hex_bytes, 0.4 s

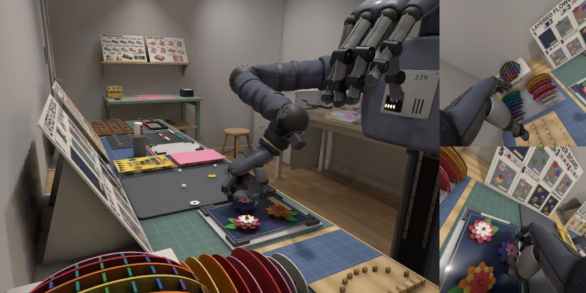R 64 314 657, 0 100 0, -100 0 -7, 13, tips 18 27 106, 18 65 108, 6 44 66, -10 42 59, -21 40 54. L 178 29 369, 0 100 0, 88 0 48, 96, tips 15 12 123, 21 -106 124, 4 -106 125, -13 -107 122, -28 -104 102. Base. Camera 345, 0 26 96, 100 -2 0

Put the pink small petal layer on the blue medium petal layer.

800808840800800800E71800800800800800800800800800800800800800800800800800800800800800000800800800800800800800800800800800800800800800800800800
